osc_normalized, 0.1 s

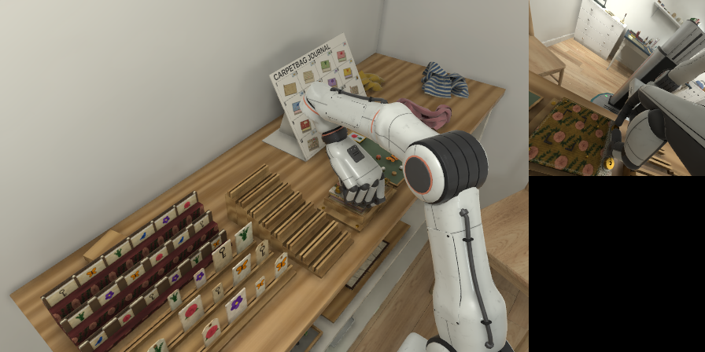R 447 -266 866, 0 -1 -100, -99 14 0, 0, tips 24 51 154, 26 81 156, 9 64 89, -14 60 80, -31 59 72. Base. Camera 92 474 1634, 52 -56 -65, -75 -66 -3

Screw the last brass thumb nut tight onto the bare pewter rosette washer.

[0.002, -0.003, 0.000, -0.004, -0.001, -0.308, 1.00, 0.000, 0.000, 0.000, 0.000, 0.000, 0.000, 0.000, 0.000, 0.000, 0.000, 0.000, 0.000, 0.000, 0.000, 0.000, 0.000, 0.000, 0.000]
